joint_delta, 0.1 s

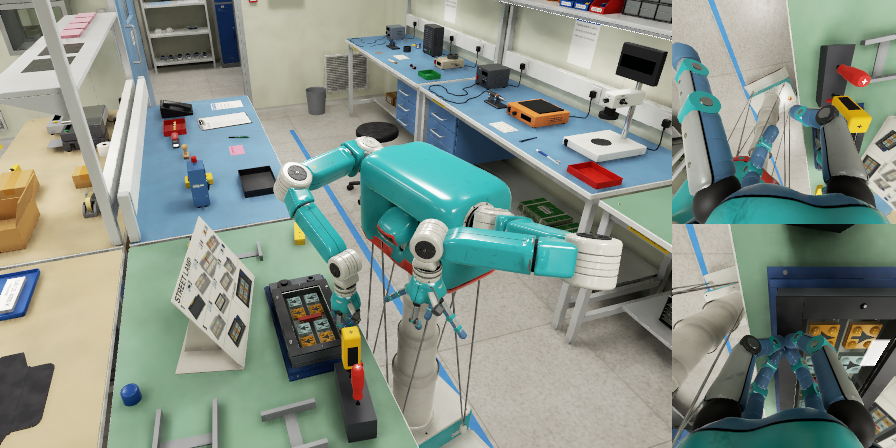R joints 99 10 -100 92 -85 62 -21, 333 58 88, 0 0 -100, 51 -86 0, 4, tips 0 -8 122, 9 0 123, 0 10 123, -8 0 123. L joints 109 98 -92 134 -66 86 75, 302 337 311, -1 0 -100, 94 34 -1, 22, tips 0 18 123, 95 0 110, 0 -18 124, -96 0 108. Torso joints 529. Base. Camera 871 940 1071, -43 -73 -53, -85 52 -3

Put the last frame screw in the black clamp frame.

R497498497498497498501496t500507496i488503493m500487493r512502493 L500500500500500500500501t500499500i502500498m500500500r501500500 B500500500
